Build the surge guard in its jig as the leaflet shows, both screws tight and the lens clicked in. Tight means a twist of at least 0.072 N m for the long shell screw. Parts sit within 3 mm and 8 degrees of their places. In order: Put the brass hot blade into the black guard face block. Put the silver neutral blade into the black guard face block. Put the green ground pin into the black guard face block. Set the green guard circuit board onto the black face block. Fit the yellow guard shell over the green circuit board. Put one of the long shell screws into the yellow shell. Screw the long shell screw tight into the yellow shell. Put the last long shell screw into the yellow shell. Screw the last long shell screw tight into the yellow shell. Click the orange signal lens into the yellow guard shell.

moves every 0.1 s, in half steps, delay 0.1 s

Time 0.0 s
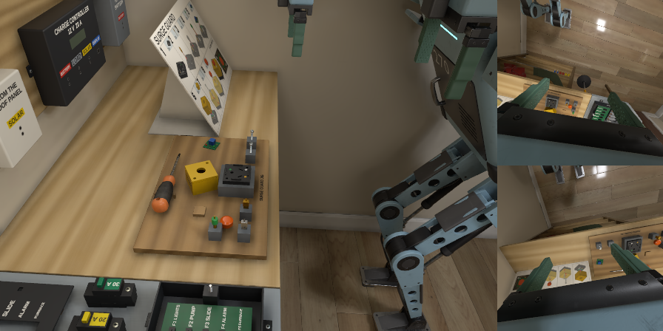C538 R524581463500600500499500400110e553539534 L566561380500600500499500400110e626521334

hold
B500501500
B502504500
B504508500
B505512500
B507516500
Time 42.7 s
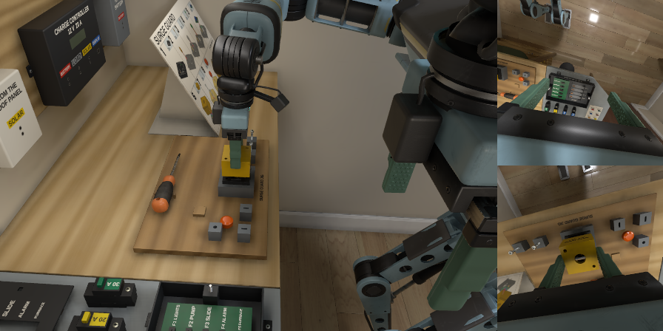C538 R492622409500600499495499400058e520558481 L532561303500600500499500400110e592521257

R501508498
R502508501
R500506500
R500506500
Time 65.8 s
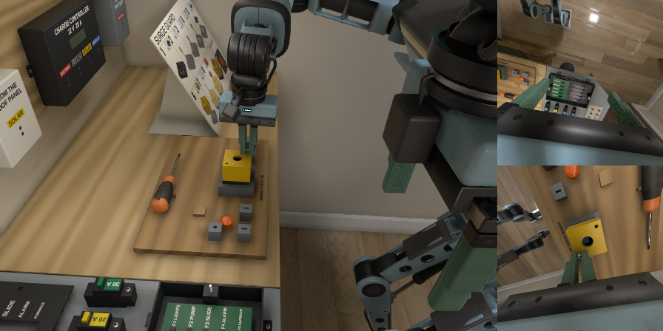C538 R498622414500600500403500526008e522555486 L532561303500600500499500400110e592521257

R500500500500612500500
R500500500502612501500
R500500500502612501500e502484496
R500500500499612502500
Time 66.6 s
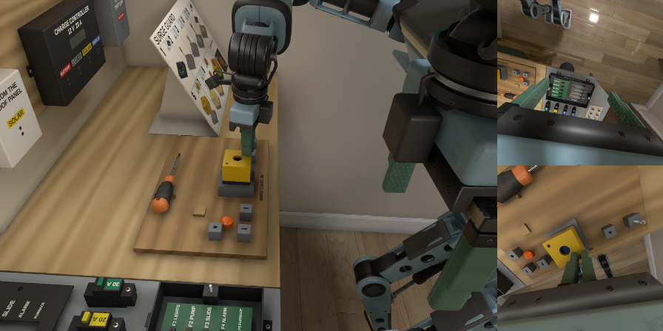C538 R498622414500600500539500592008e523550485 L532561303500600500499500400110e592521257

R500500500500616500500
R500500500500616500500e502482495
R500500500500612500500
R500500500502572501500
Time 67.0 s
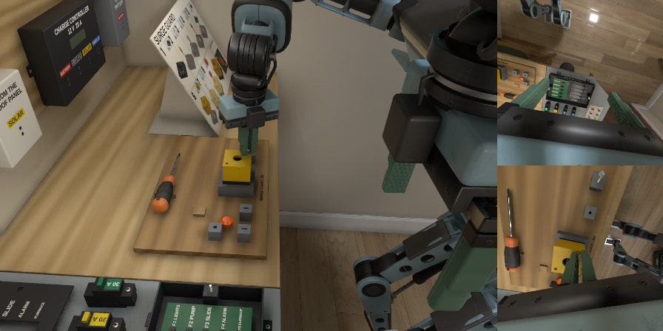C538 R498622414500600500596500529008e523547484 L532561303500600500499500400110e592521257

R500500500502526501500
hold
hold
R500500500500450500510
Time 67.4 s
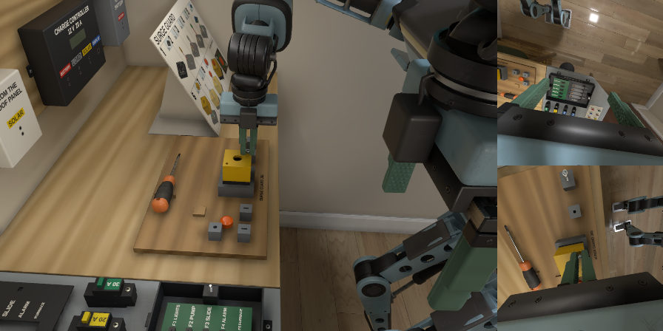C538 R498622414500600501600500497008e523546484 L532561303500600500499500400110e592521257

R500500500500400500508
R500500500500384500500
R500500500501384498500e498512504
R500500500501384498500
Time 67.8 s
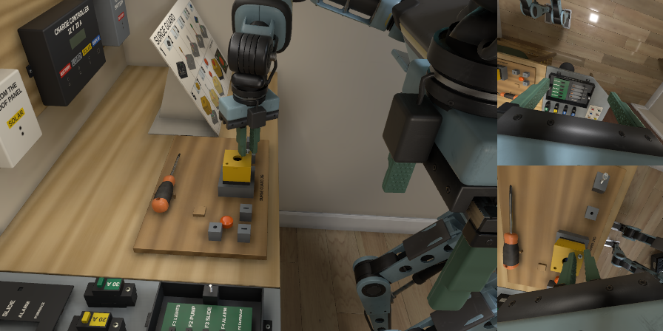C538 R498622414499600500585501553016e523549485 L532561303500600500499500400110e592521257

R500500500500386500500
R500500500500388500500e499508502
R500500500500388500500
R500498500500388500500
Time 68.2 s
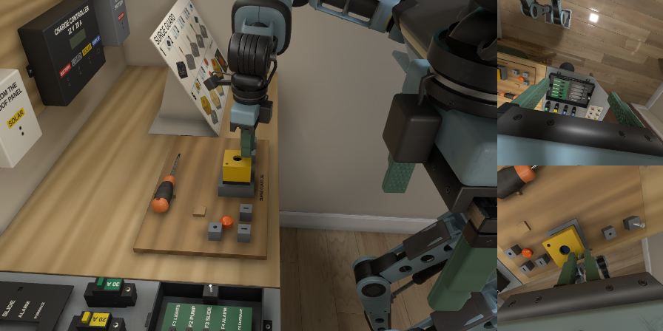C538 R498622414500600500514500599016e522551485 L532561303500600500499500400110e592521257

R500500500500388500500e499508502
R500500500501388498500
R500500500501388498500
R500500500500390500500e499506502
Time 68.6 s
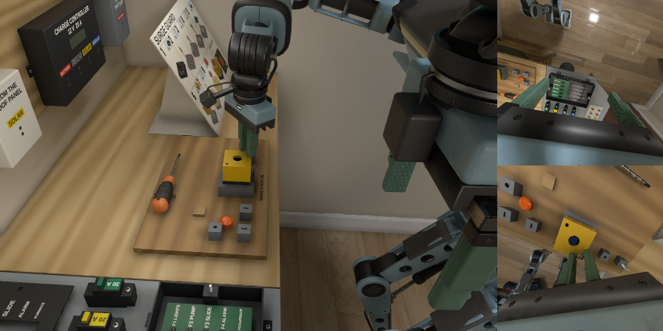C538 R498622414499600500434499575016e522553486 L532561303500600500499500400110e592521257

R500500500500388500500
R500500500500388500500
R500500500501388498500e499508502
R500502500501388498500
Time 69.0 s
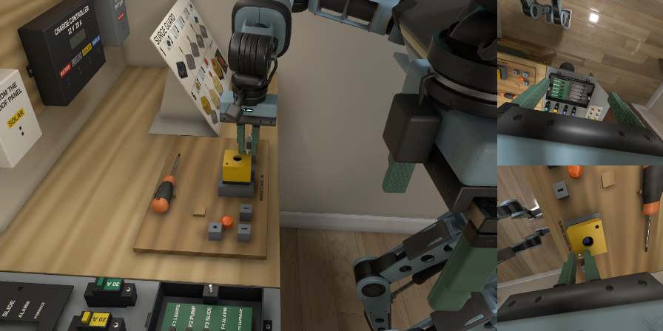C538 R498622414499600500400499500016e522555486 L532561303500600500499500400110e592522257

R500500500500388500500e500502500
R500498500500388500500
R500500500501388498500
R500502500501388498500
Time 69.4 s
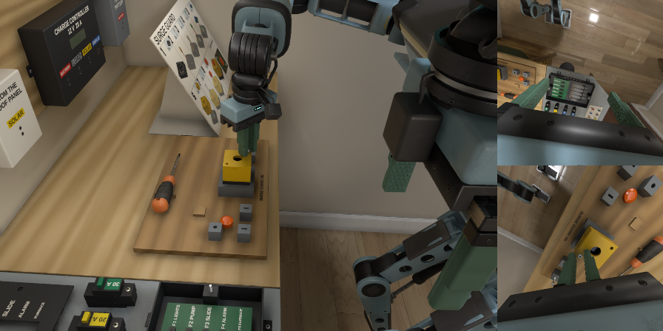C538 R498621414499600500435500424016e522556487 L532561303500600500499500400110e592521257

R500500500500388500500e500502500
R500498500500388500500
R500500500501388498500
R500502500501388498500
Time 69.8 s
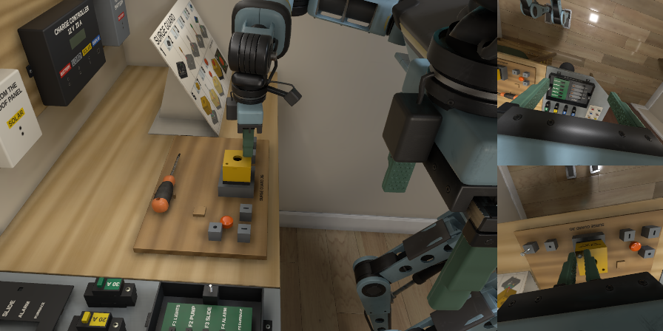C538 R498621414499600500514500401016e522557487 L532561303500600500499500400110e592521257

R500500500500388500500e500502500
R500500500500394500500
R500500500500432500500
R500500500500474500500
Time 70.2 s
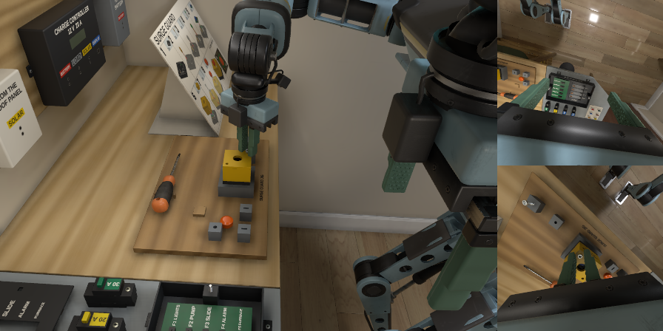C538 R498622414499600500583501444016e522559487 L532561303500600500499500400110e592521257

hold
hold
R500500500500548500484
R500500500500596500500
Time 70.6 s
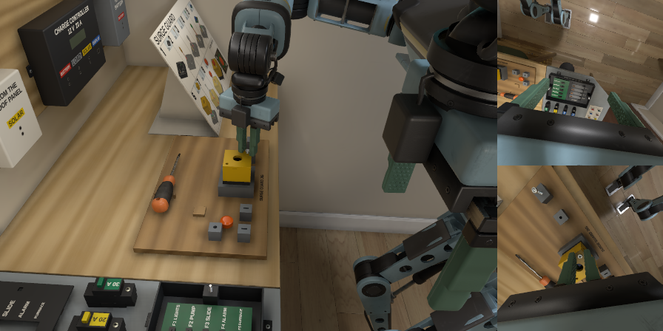C538 R498622414499600500589501454016e522559487 L532561303500600500499500400110e592521257

R500500500500612500500e500488496
R500500500500612500500
R500500500499612502500
R500502500499612502500
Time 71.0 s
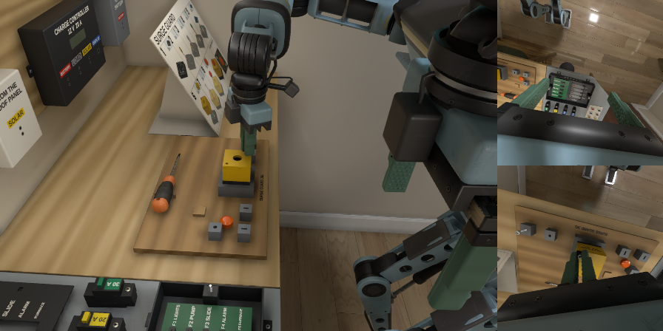C538 R498622414500600500531501405008e522558487 L532561303500600500499500400110e592521257

R500500500500612500500e500494500
R500500500500612500500
R500500500500612500500e501488498
R500500500499612502500
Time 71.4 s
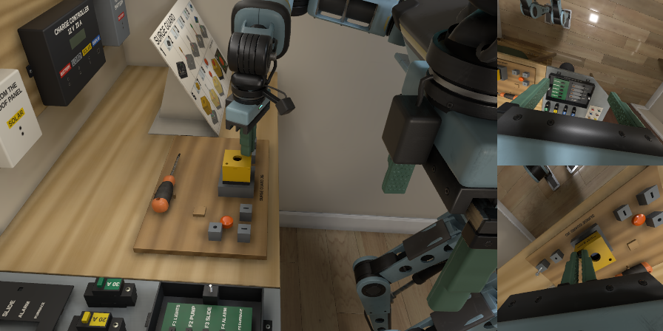C538 R498622414500600500448500414008e522557487 L532561303500600500499500400110e592522257

R500500500499612502500
R500500500500612500500
R500500500500612500500e501488498
R500500500499612502500
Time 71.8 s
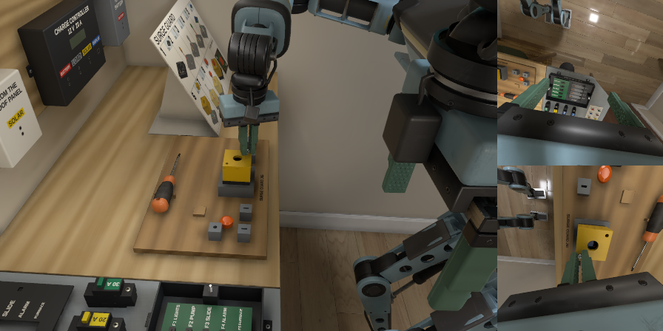C538 R498622414500600500401500483008e522556486 L532561303500600500499500400110e592521257

R500500500499612502500
R500500500500612500500
R500500500500612500500e499488497
R500500500502612501500
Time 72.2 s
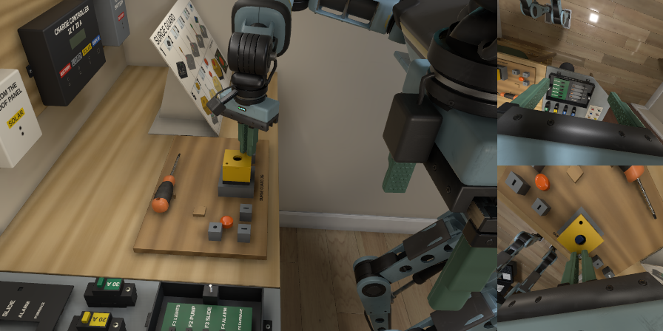C538 R498622414500600500423500563008e522554486 L532561303500600500499500400110e592521257

R500500500502612501500
R500500500499612502500e502488496
R500500500499612502500
R500500500500612500500
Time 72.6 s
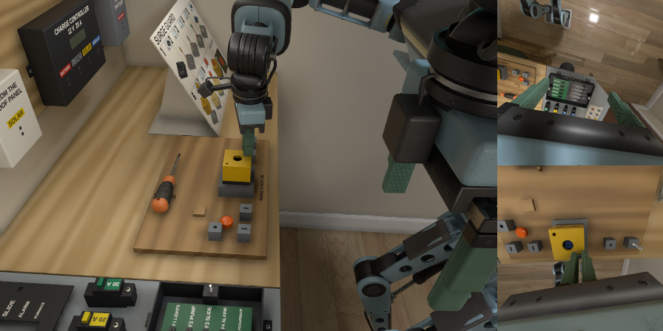C538 R498622414499600500497500600008e523551486 L532561303500600500499500400110e592521257

R500500500500612500500e501486494
R500500500500614500500
R500500500500616500500
R500500500500618500500
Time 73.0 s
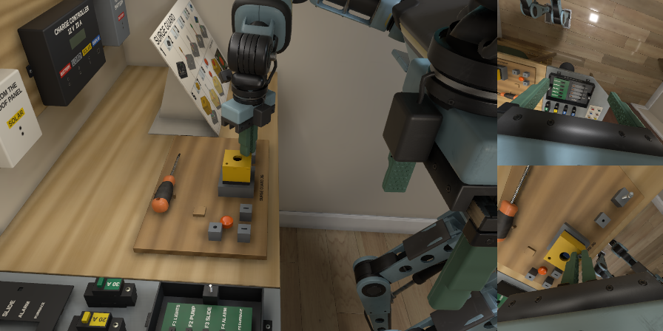C538 R498622414500600500574500567008e523549485 L532561303500600500499500400110e592521257

R500500500500612500500e502482495
R500500500500572500500
R500500500502526501500
hold
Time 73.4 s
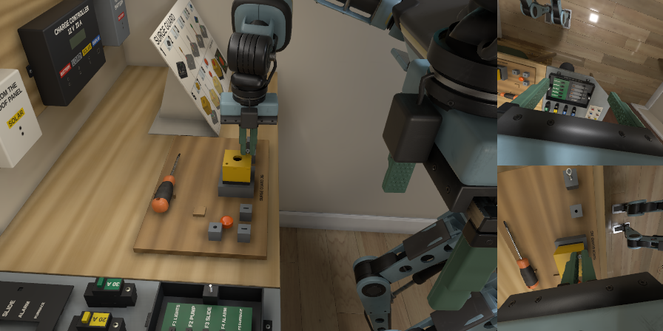C538 R498622414500600500600500499008e523546484 L532561303500600500499500400110e592521257

R500500500500500500500
R500500500500494500510
R500500500500454500508
R500500500500410500500
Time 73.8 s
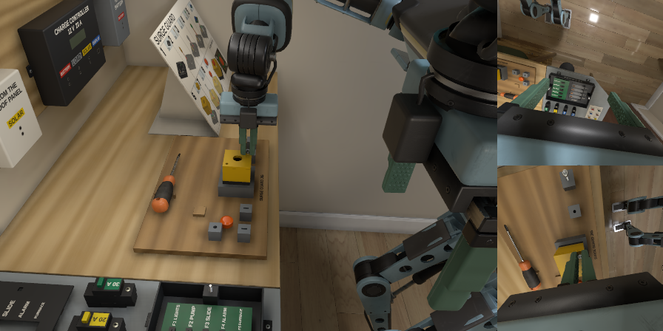C538 R498622414500600500600500498012e523546484 L532561303500600500499500400110e592521257

R499500502500388500500
R500500500500382500500e499512506
R500500500500384500500
R500500500500388500500
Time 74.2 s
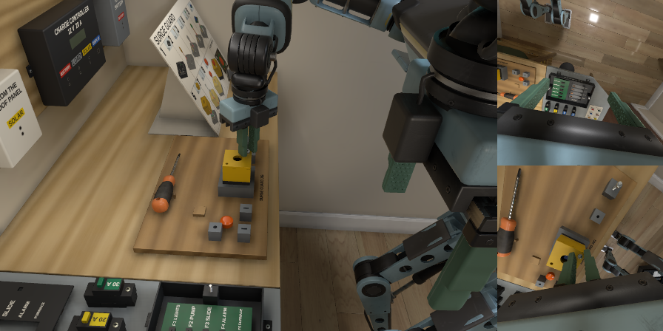C538 R498622414499600500572500569016e523549485 L532561303500600500499500400110e592521257

R500502500501388498500e498508499
R500500500501388498500
R500498500500388500500
R500498500500388500500
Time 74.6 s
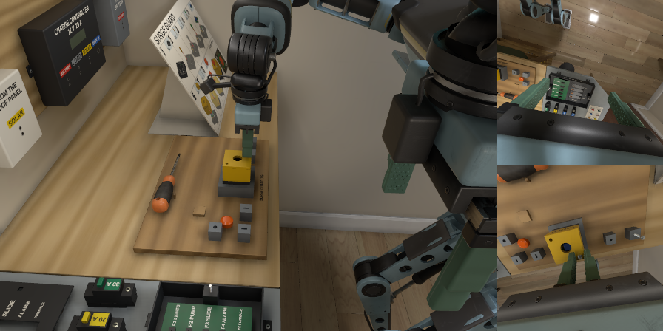C538 R498622414500600500495500600016e522551485 L532561303500600500499500400110e592521257

R500500500500388500500e499508502
R500502500500388500500
R500500500500388500500
R500500500501388498500e499508502
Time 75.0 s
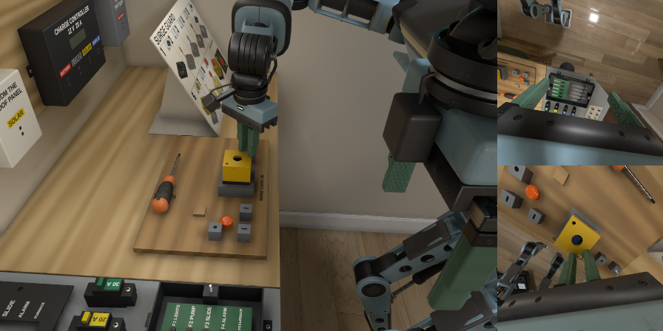C538 R498622414499600500421499561016e522554486 L532561303500600500499500400110e592521257

R500500500501388498500
R500500500500388500500e500502500
R500500500500388500500
R500500500500388500500
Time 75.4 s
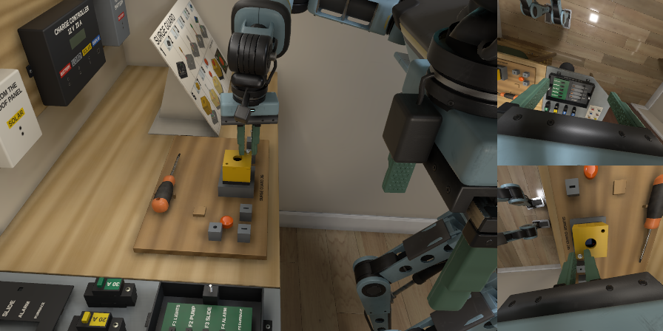C538 R498622414499600500402500481016e522555486 L532561303500600500499500400110e592521257

R500502500501388498500
R500500500501388498500
R500500500500388500500e500500500
R500500500500388500500
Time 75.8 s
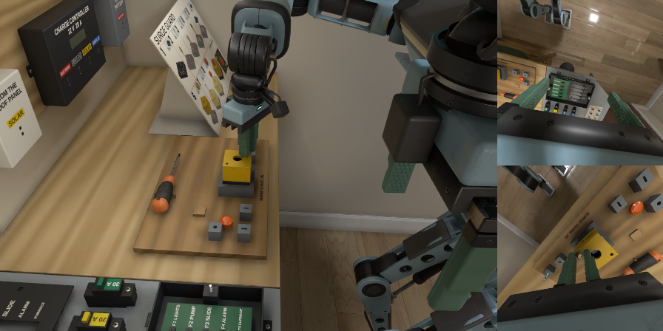C538 R498622414500600500450500413016e522558487 L532561303500600500499500400110e592521257

R500500500500388500500
R500500500501388498500
R500500500501388498500e499500497
R500500500500388500500
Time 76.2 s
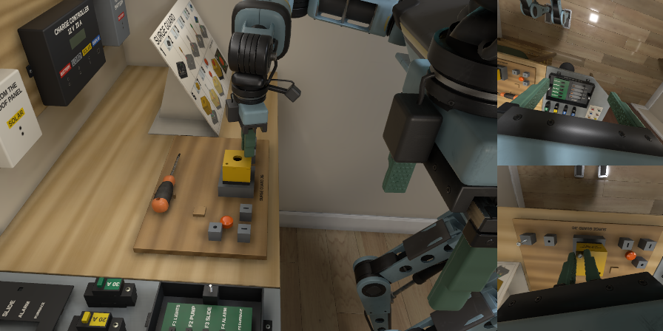C538 R498622414500600500533500406016e522559487 L532561303500600500499500400110e592521257

R500500500500392500500
R500502500500428500500
R498498499500472500500
hold
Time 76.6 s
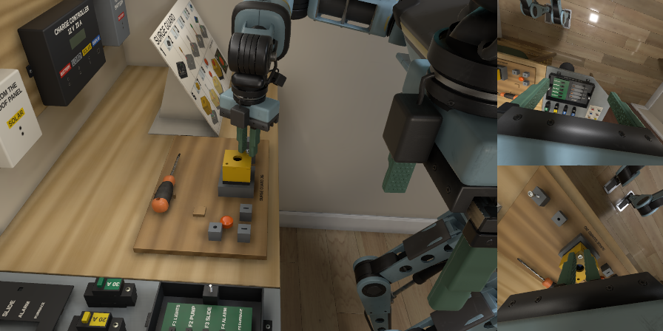C538 R498622414499600500588501452016e522559487 L532561303500600500499500400110e592521257

hold
R500500500500548500484
R500500500500594500500e500496500
R500502500500610500500
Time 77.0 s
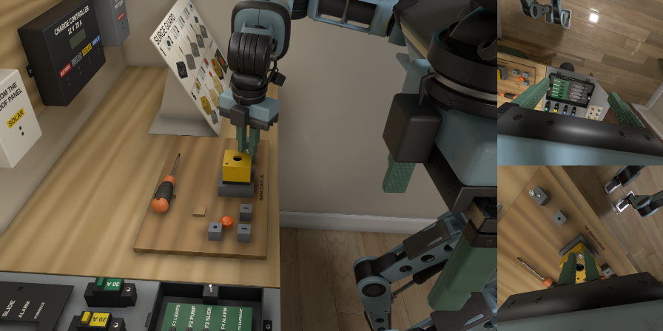C538 R498622414499600500581501441010e522559487 L532561303500600500499500400110e592521257

R500502500500612500500e501490498
R500502500499612502500
R500502500499612502500
R502502501500612500500
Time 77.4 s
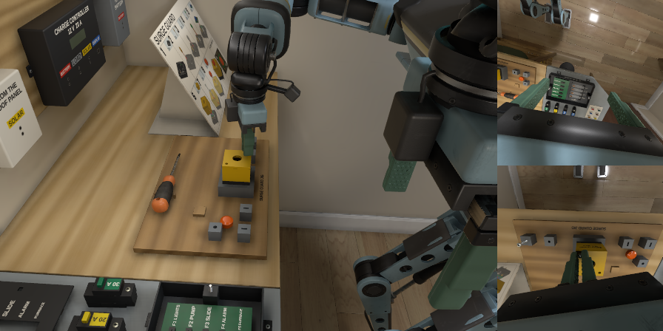C538 R498622414499600500510500401008e522558487 L532561303499600500499500400110e592520257

R502502501500612500500e499494497
R500502500500612500500
R500502500500612500500e501488498
R500502500500612500500
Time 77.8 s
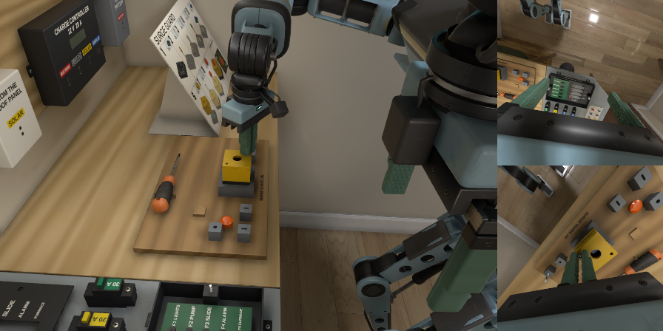C538 R498622414500600500431500427008e522557487 L532561303500600500499500400110e592522257

R500502500499612502500
R500502500499612502500
R500502500500612500500e499490497
R500502500500612500500
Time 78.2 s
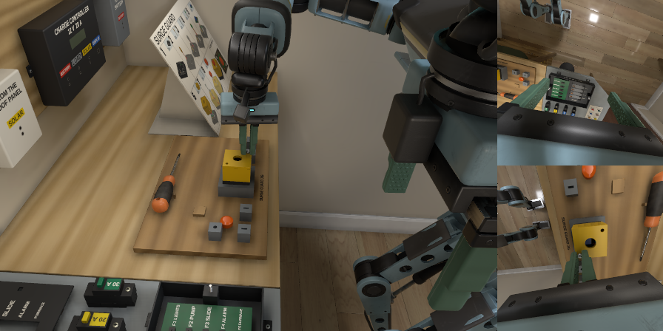C538 R498622414499600500400499504008e522555486 L532561303500600500499500400110e592521257

R500500500499612502500
R500500500499612502500
R500500500500612500500e500490496
R500500500500612500500
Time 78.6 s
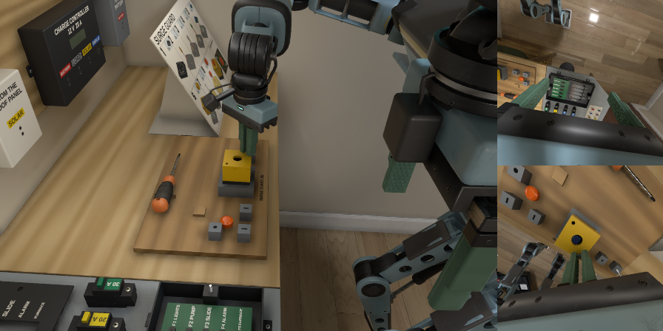C538 R498622414500600500438500578008e522553486 L532561303500600500499500400110e592522257

R500500500500612500500
R500500500500612500500e502486496
R500500500502612501500
R500500500502612501500
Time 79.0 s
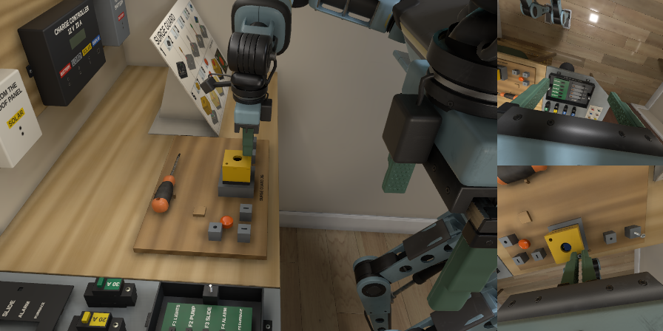C538 R498622414500600500518500598008e523551486 L532561303500600500499500400110e592521257

R500500500500614500500
R500500500499616502500e502482495
R500500500499618502500
R500500500500612500500
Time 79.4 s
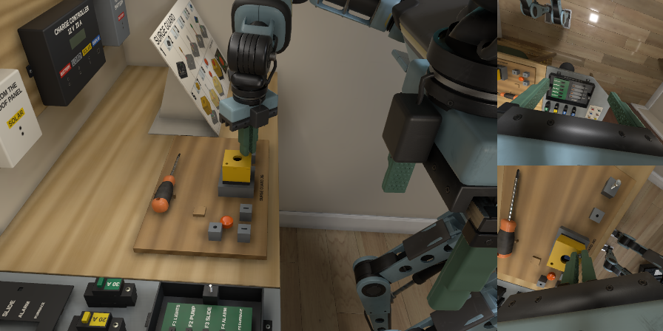C538 R498622414499600500587500549008e523548485 L532561303500600500499500400110e592521257

R500500500500574500500
hold
R500500500500504500500
hold
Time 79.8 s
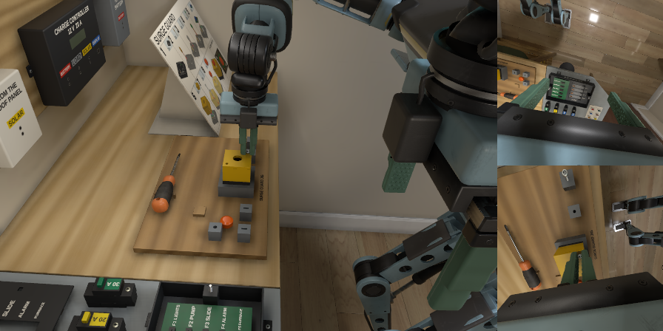C538 R498622414499600500600501497008e523547484 L532561303500600500499500400110e592521257

R500500500500494500510
R500500500500454500508
R500500500500410500500
R500500500500388500500e499506502
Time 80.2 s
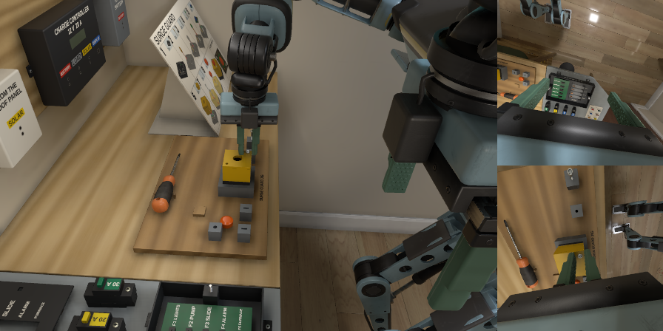C538 R498622414500600500599500511016e523547484 L532561303500600500499500400110e592521257

R500502500500384500500
R500500500500384500500
R500500500501384498500
R500500500501384498500
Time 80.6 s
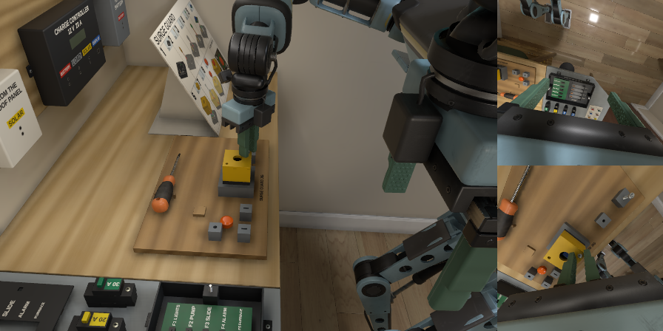C538 R498622414499600500556500583016e523550485 L532561303500600500499500400110e592521257

R500500500500384500500e499508502
R499500502500382500500
R500500500500382500500
R500502500500384500500e499508502
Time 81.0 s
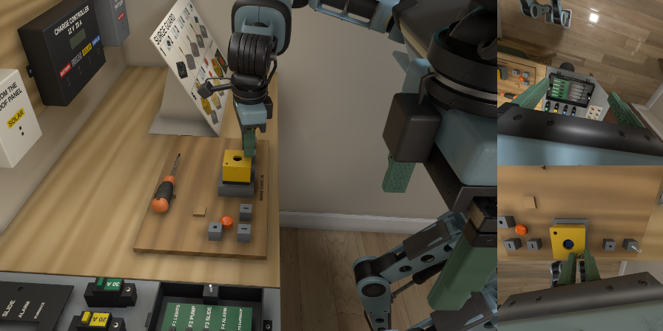C538 R498622414500600500470499596016e522552486 L532561303500600500499500400110e592521257

R500500500500384500500
R500500500500384500500
R500500500501384498500e499508502
R500500500501384498500
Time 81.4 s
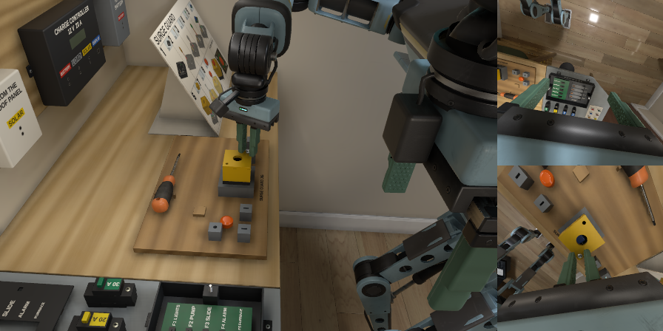C538 R498622414499600500407499537016e522555486 L532561303500600500499500400110e592521257

R500500500500384500500
R500500500500382500500e500502500
R500500500501382498500
R500500500501384498500
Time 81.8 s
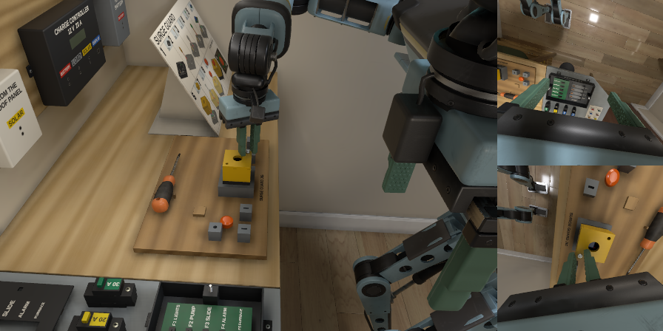C538 R498622414499600500413499451016e522556487 L532561303500600500499500400110e592521257

R500502500500384500500
R500500500500382500500e500502500
R500500500501384498500
R500500500501384498500
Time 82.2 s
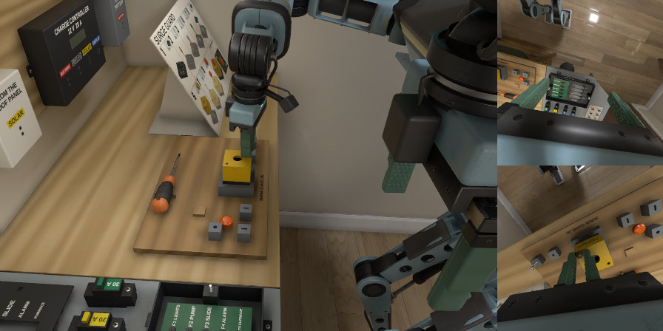C538 R498622414499600500483500401016e522557487 L532561303500600500499500400110e592521257

R500500500500388500500
R500500500500428500500
R500500500500474500500
hold
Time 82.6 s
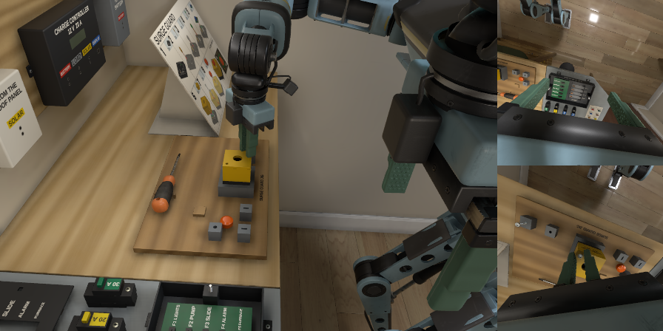C538 R498622414499600500555501416016e522559487 L532561303500600500499500400110e592521257

R500500500500500500500
hold
R500500500500506500484
R500500500500546500500e500494500
R500500500500590500500
